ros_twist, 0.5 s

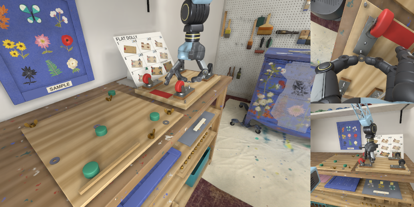R 527 -345 75, 1 -1 -100, 98 20 1, 16, tips 0 -22 158, 30 101 174, 0 17 160, -30 111 168. Base. Camera 357 304 321, 42 -77 -48, -89 -46 -4

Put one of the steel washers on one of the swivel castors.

twist: {linear: {x: -0.005, y: 0.011, z: -0.018}, angular: {x: 0.00, y: 0.00, z: 0.00}}
gripper: {position: 0.001}
thumb: {thumb_x: 0.000, thumb_y: 0.000, thumb_z: 0.000}
index: {index_x: 0.000, index_y: 0.000, index_z: 0.000}
middle: {middle_x: 0.000, middle_y: 0.000, middle_z: 0.000}
ring: {ring_x: 0.000, ring_y: 0.000, ring_z: 0.000}
cmd_vel: {linear: {x: 0.000, y: 0.000}, angular: {z: 0.000}}
